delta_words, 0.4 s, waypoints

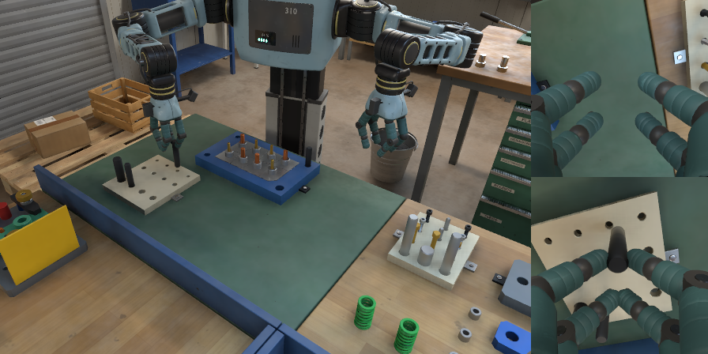R -244 574 967, -1 100 -2, 62 -1 -79, 10, tips 18 -14 130, 19 12 130, -19 4 131, -19 -6 131. L 262 503 849, 0 100 0, 59 0 -81, 27, tips 18 21 131, 19 -22 131, -19 -21 131, -19 21 131. Base. Camera 1570, 0 57 82, 100 -1 0

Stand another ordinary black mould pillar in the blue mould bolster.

R right 72 down 2 away 68 tipaway 1 ccw 13 tipright 1 close 10t500509497i500485494m500483491r500515492 L right 0 open 1t500500500i500500500m500500500r500500500 B500500500
